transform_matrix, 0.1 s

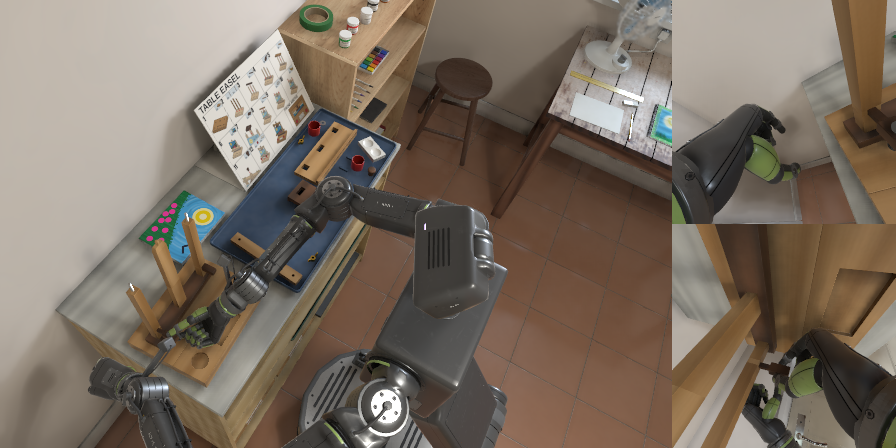R 522 254 105, 52 86 1, -3 3 -100, 4, tips 16 33 124, 16 60 125, 7 44 65, -10 42 58, -22 41 53. L 573 386 82, 19 -9 -98, -97 -16 -17, 36, tips 15 -12 124, 15 -81 125, 6 -44 74, -10 -40 66, -21 -39 60. Base. Camera 84 483 1276, 19 -51 -84, -87 -49 10
right matrix: 0.856 -0.029 0.516 0.522 -0.515 0.030 0.856 0.254 -0.041 -0.999 0.011 0.105; gripper: 0.004; thumb: 0.016 0.033 0.124; index: 0.016 0.060 0.125; middle: 0.007 0.044 0.065; ring: -0.010 0.042 0.058; little: -0.022 0.041 0.053
left matrix: 0.138 -0.973 0.187 0.573 -0.984 -0.156 -0.089 0.386 0.116 -0.171 -0.978 0.082; gripper: 0.036; thumb: 0.015 -0.012 0.124; index: 0.015 -0.081 0.125; middle: 0.006 -0.044 0.074; ring: -0.010 -0.040 0.066; little: -0.021 -0.039 0.060
base: 0.000 0.000 0.000

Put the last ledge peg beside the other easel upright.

right matrix: 0.856 -0.028 0.516 0.524 -0.515 0.030 0.856 0.254 -0.040 -0.999 0.011 0.105; gripper: 0.000; thumb: 0.017 0.041 0.122; index: 0.017 0.053 0.123; middle: 0.006 0.044 0.065; ring: -0.011 0.042 0.057
left matrix: 0.138 -0.973 0.187 0.573 -0.984 -0.157 -0.089 0.386 0.116 -0.171 -0.978 0.082
